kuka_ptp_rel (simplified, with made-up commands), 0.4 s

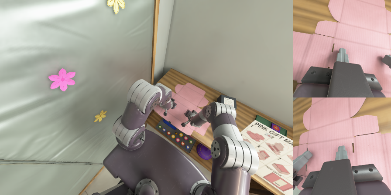R joints -24 65 27 80 -1 -34 24, 539 23 782, 61 28 -74, 10 -96 -28, 0. L joints -1 38 84 41 0 -26 1, 535 180 781, 67 -1 -74, 0 -100 1, 0. Torso joints 762. Base. Head 39 56. Camera -3 44 1625, 43 35 -83, 63 -78 0

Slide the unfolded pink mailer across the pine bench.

R: PTP_REL {A1 -3.28, A2 -1.22, A3 1.56, A4 1.96, A5 -0.51, A6 -2.39, A7 3.36}
L: PTP_REL {A1 2.77, A2 -3.80, A3 3.74, A4 3.44, A5 -0.05, A6 -3.24, A7 -2.77}
